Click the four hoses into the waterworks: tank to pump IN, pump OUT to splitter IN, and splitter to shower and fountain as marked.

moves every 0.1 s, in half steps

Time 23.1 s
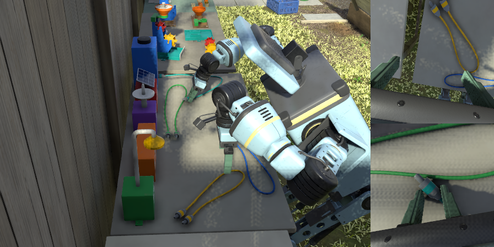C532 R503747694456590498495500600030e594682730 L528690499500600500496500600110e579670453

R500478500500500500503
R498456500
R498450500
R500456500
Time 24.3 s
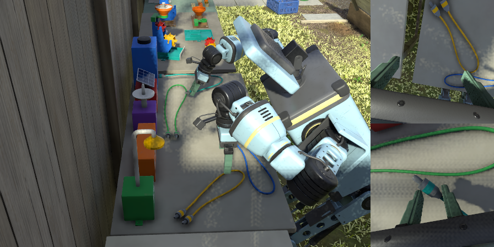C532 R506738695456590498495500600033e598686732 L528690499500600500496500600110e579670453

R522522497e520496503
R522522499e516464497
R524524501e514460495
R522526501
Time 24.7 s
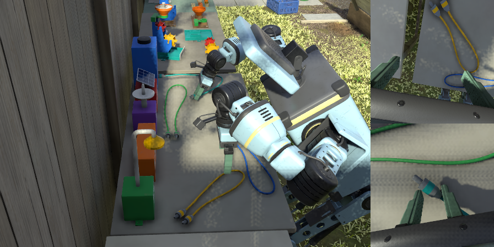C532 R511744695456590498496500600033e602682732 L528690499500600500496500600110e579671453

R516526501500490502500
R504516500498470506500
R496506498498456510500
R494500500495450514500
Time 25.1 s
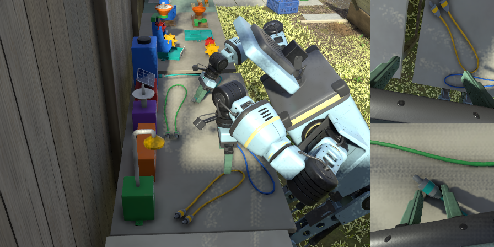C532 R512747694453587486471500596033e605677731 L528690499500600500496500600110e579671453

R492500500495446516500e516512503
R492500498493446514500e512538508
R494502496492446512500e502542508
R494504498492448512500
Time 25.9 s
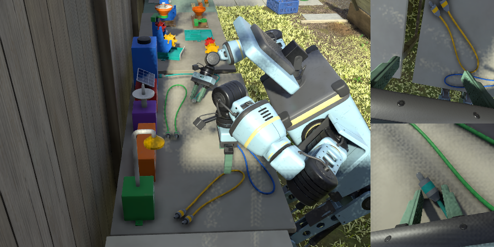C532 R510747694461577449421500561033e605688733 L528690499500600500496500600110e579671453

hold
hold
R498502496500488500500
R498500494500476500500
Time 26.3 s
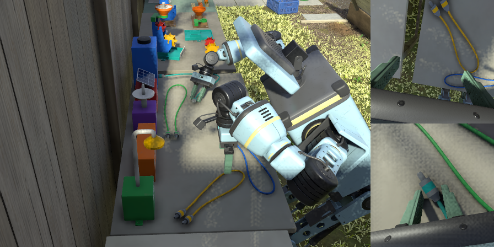C532 R510747693465577447417500555033e604689733 L528690499500600500496500600110e579671453

R496500494498472500500
R498500494498470500500
R498500494500468500500
R496502494500470500500
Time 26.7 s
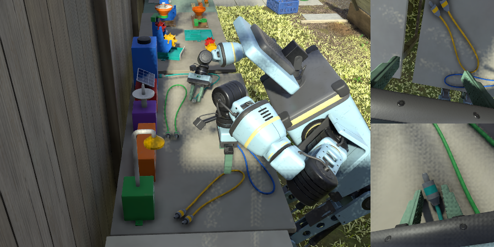C532 R509747692478577440406500535033e598698733 L528690499500600500496500600110e579671453

R496502496500472500500
R498502496500474500500
R500502496500484500500
R500504496
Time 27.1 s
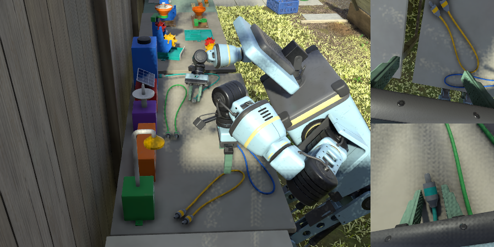C532 R509747692487577438402500520033e593704731 L528690499500600500496500600110e579671453

hold
hold
R500504498500500498500
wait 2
R500504498500500500467
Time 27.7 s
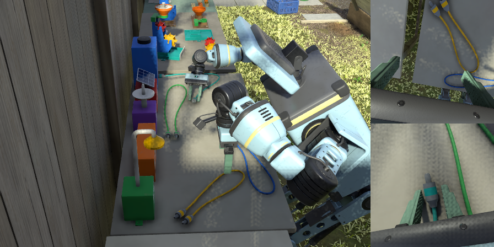C532 R509747692487577438402500520033e593705731 L528690499500600500496500600110e579671453

hold
hold
hold
R500500498
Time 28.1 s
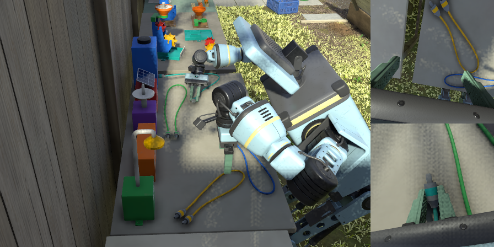C532 R509747692487577438402499520020e593705731 L528690499500600500496500600110e579671453

R500482498
R500460500500504498500
R494448502504522498500
R486448503506540498500
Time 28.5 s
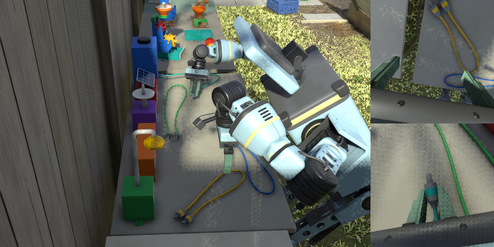C532 R508739692481579441405500531019e594702732 L528690499500600500496500600110e579671453

R478454503508552498500
R468464503508556496500
R458478502508558494500
R454492502508558492500
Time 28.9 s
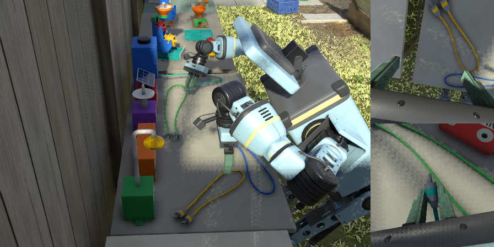C532 R500732692463583459426500567019e596699732 L528690499500600500496500600110e579671453

R454504502508558492500
R454510502506560492500
R456514500504560492500e451532484
R456514502504560490500e445530480
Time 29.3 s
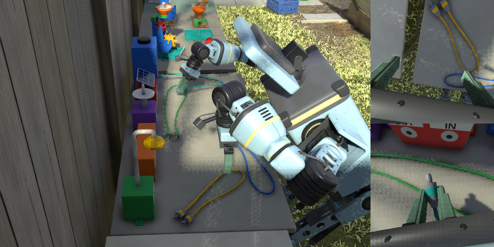C532 R490735693455587481463500593019e586706730 L528690499500600500496500600110e579671453

R458516504504558490500
R460518502502554490500
R460520500502536494500
R462518499502514498500
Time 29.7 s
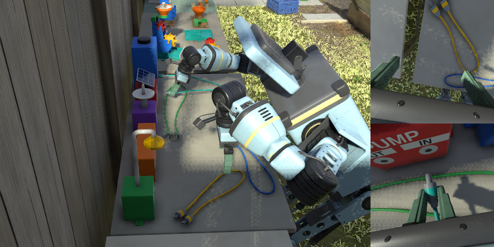C532 R482738693456590497494500600019e574713723 L528690499500600500496500600110e579670453

R478512499
hold
R500500500
hold
hold
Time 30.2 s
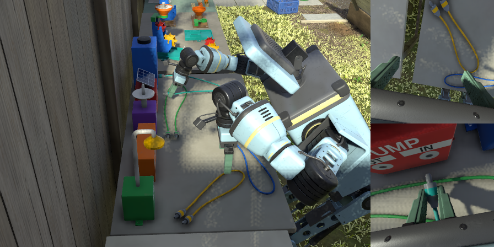C532 R479739693456590498495500600019e571714722 L528690499500600500496500600110e579670453

R500500500500502498500
hold
hold
hold
hold
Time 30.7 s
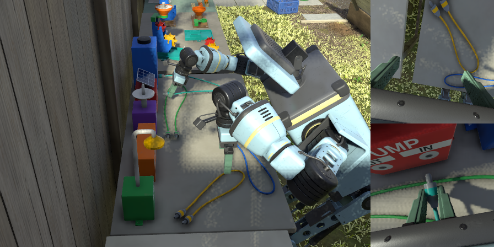C532 R479739693457590498495500600019e571714722 L528690499500600500496500600110e579670453

R488492508
R477486513500500498500
R476490507
R478498501
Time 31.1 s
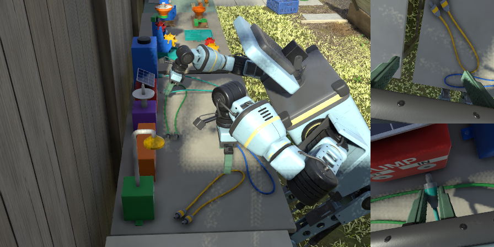C532 R475738695458591498495500600019e567714720 L528690499500600500496500600110e579670453

R478500499
R478500499
R480500497
R480500497500500502500
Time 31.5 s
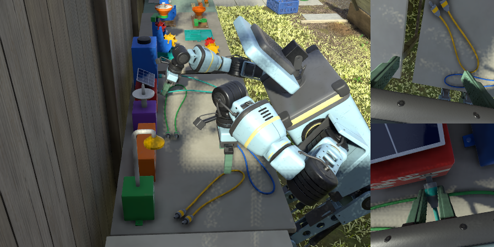C532 R471738695459591498495500600019e563715717 L528690499500600500496500600110e579670453

R476498495500500506500
R472498495500500508500
R472496493
R468496493500500510500
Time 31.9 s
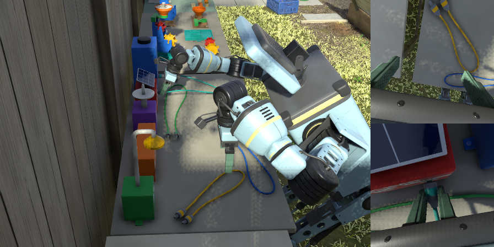C532 R469738695458591499496499600019e561715715 L529690499500600500496500600110e579670453

R468496493
hold
hold
hold
R484496495498498504500
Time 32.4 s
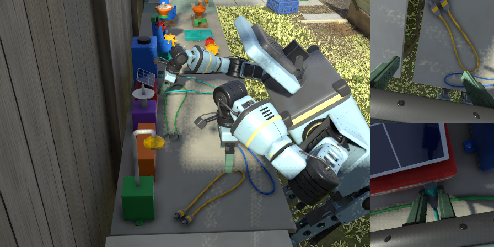C532 R468738695457591499496499600019e561715715 L529690499500600500496500600110e579670453

R494498498498498502500
R502498498498500500500
R506498498498500498500
R508498498
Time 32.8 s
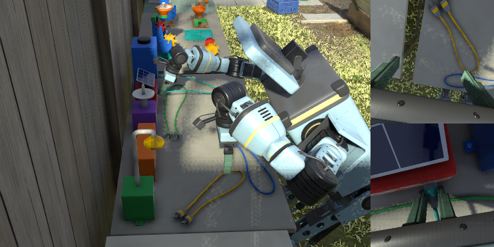C532 R468738695458591499495499600019e561715715 L528690499500600500496500600110e579670453

hold
hold
R502498500500500500500 B500500500
hold
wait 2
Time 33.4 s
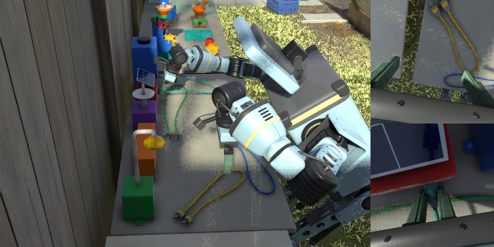C532 R468738695458591498495499600019e561715715 L528690499500600500496500600110e579670453

R500500500
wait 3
R500500500500500500513
hold
hold
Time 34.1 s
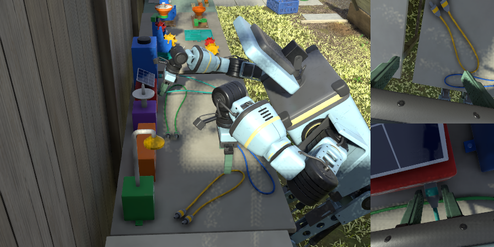C532 R468738695458591498495499600032e561715715 L528690499500600500496500600110e579670453

hold
hold
R510484498500500498500
R526460493
R531448467
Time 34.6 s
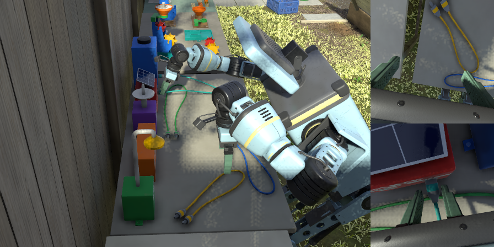C532 R470735695459591498495499600032e562714716 L528690499500600500496500600110e579670453

R527450431
R518468401498500502500
R511490388
R505502382
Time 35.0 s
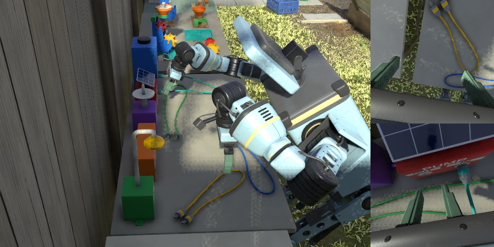C532 R475727675458591498495500600032e556714712 L528690499500600500496500600110e579670453

R503504382500500500500e450508450
R505504382e450506446
R505502382e450508440
R505504382500500502500e451506434
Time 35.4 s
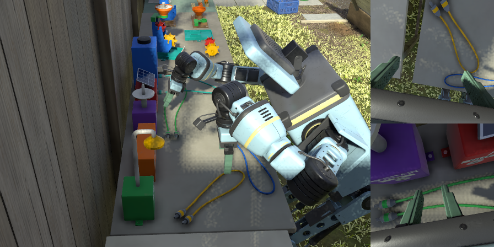C532 R476728649458591498495500600032e545716699 L528690499500600500496500600110e579671453

R505504384e454490438
R504508404e466486451
R503516434
R501516464
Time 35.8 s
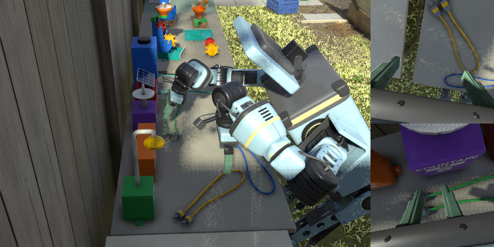C532 R477730628457590499496499600032e537715688 L528690499500600500496500600110e579670453

hold
hold
R500500500
hold
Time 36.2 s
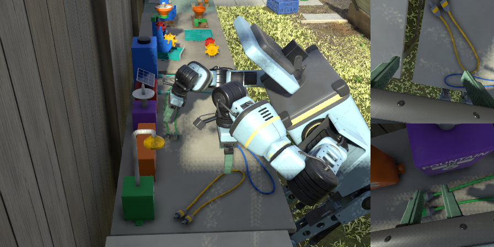C532 R477731626457590499496500600032e536715687 L528690499500600500496500600110e579670453

R498504500498500500474
R492514500
R486524499
R484528497
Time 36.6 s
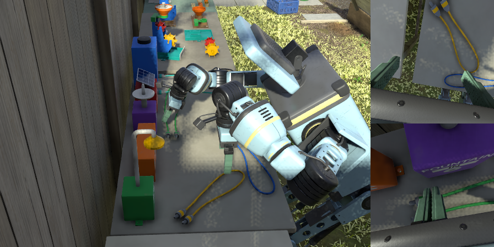C532 R475734626457590498496500600003e537717686 L528690499500600500496500600110e579670453

R484528497
R484528497
R484532499
R490538500
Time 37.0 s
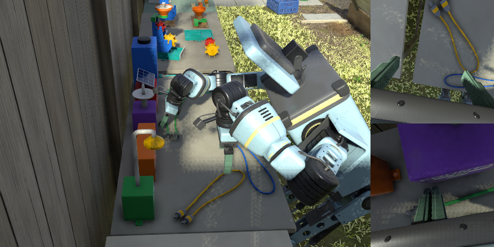C532 R472741626457590498496500600003e537720685 L528690499500600500496500600110e579670453

R498542500
R502538500
R500526500
R500514500
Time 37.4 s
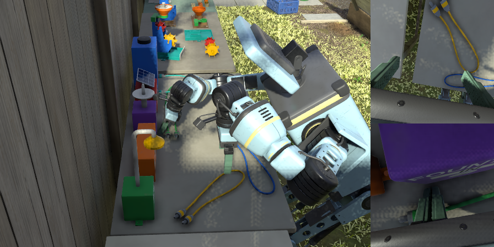C532 R471748626457590498496501600003e539724686 L528690499500600500496500600110e579670453

R500504500502498500500
hold
R500504500500500500500
hold
R504504500
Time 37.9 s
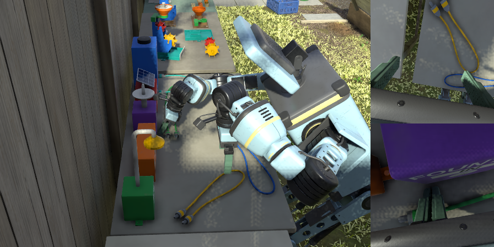C532 R471748626456590498495500600003e539724686 L528690499500600500496500600110e579670453

R518502503
R536502501e509500518
R554502502
R564500503
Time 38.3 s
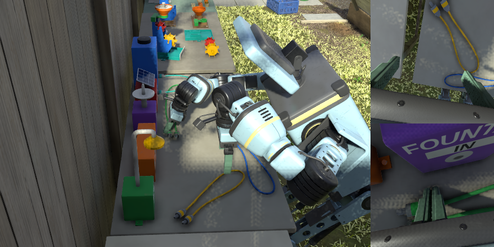C532 R478748626456590498495500600003e541724689 L528690499500600500496500600110e579671453

R566500503
R566500503
R566500503
R564500503
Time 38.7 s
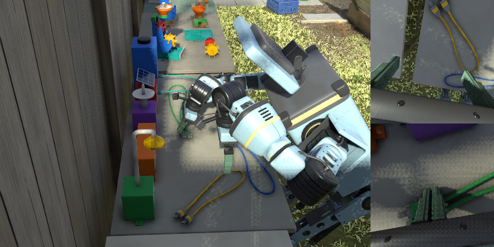C532 R491748627456590498495500600003e545726694 L528690499500600500496500600110e579671453

R548500502
R530498501
R508486500e496484504
R494468500e486464503
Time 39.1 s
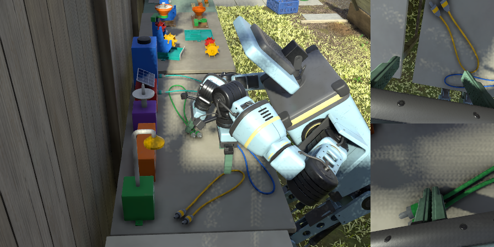C532 R500748627456590498495500600003e546726696 L528690499500600500496500600110e579670453

R490450500e480442503
R494444500e482436505
R496462500e490458504
hold
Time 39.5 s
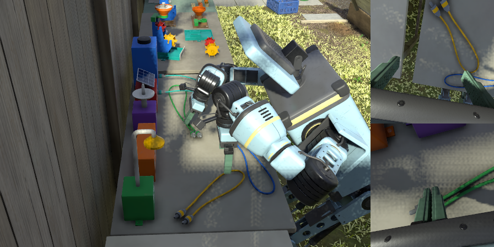C532 R499737627456590498495500600003e543715697 L528690499500600500496500600110e579670453

hold
R500502500500498500529
R500498498500486502500
R502496496498472502500
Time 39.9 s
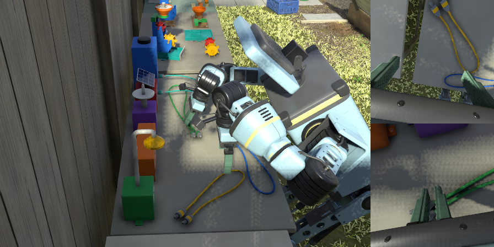C532 R499737627456590496491500600018e543715698 L528690499500600500496500600110e579670453

R502494496498458502500
R502492494498446504500
R504492492498442506500
R504492492498440506500
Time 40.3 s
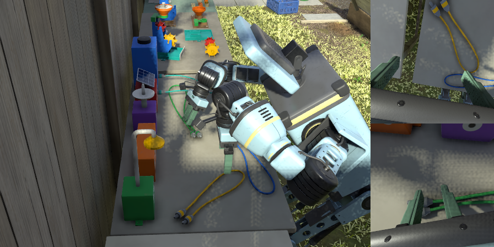C532 R500735625459588479454500589032e548715704 L528690499500600500496500600110e579670453

R506492492498440504500
R506492492496442504500
R508492492496442504500
R510494494496440504500
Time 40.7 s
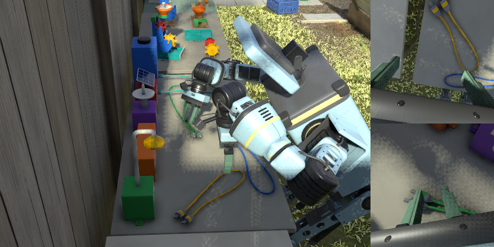C532 R501734624468587462423500564032e552715708 L528690499500600500496500600110e579670453

R510498494496440502500
R510502494496442502500e500500500
R510504494496442502500
R510506496494442502500
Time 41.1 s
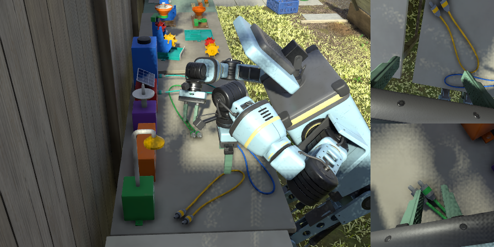C532 R504733622490585448402500519032e552715708 L528690499500600500496500600110e579670453

R510508496494440500500
R510512498496444500500
R508520500498462500500
R504528500500482500500
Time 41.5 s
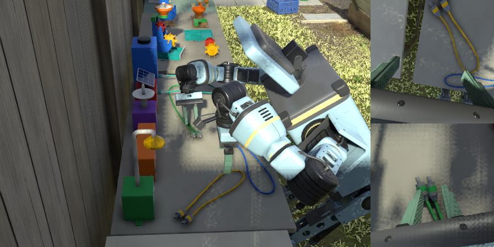C532 R505736622511583445402500480032e549718704 L528690499500600500496500600110e579670453

R502520500500494500500
hold
hold
hold
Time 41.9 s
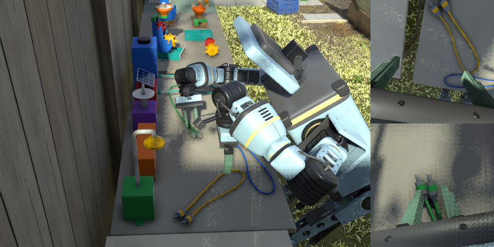C532 R506739622513583445403500478032e550719704 L528690499500600500496500600110e579670453

R497502516498500500500
R497504532496498500500
R496508544496498500500
R496512546496498500500
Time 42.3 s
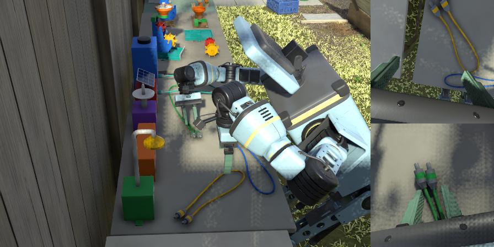C532 R505740629514581443403500476032e553720707 L528690499500600500496500600110e579670453

R497526530
R500540510
R500540500
R500528500
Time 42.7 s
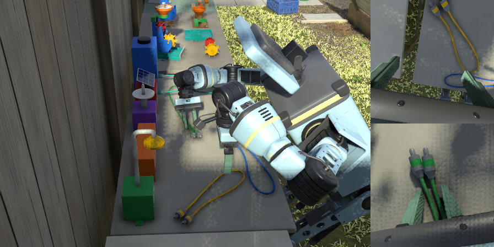C532 R505747632514581443403500476032e556722709 L528690499500600500496500600110e579670453

R500514500
hold
hold
R500504500500500498503
R500502498
